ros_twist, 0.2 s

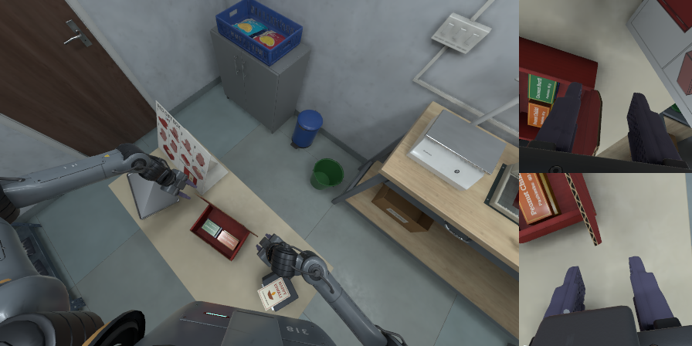R 210 -12 162, 19 28 -94, 83 -56 0, 45. L 372 348 161, -9 -33 -94, 97 -25 0, 45. Base. Head 9 69. Camera 215 8 917, 36 5 -93, 15 -99 0

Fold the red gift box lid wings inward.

right_twist: {linear: {x: 0.041, y: 0.092, z: 0.000}, angular: {x: 0.00, y: 0.00, z: 0.00}}
right_gripper: {position: 0.024}
left_twist: {linear: {x: -0.038, y: -0.083, z: 0.000}, angular: {x: 0.00, y: 0.00, z: 0.00}}
left_gripper: {position: 0.024}
cmd_vel: {linear: {x: 0.000, y: 0.000}, angular: {z: 0.00}}
head: {pan: 0.00, tilt: 0.00}
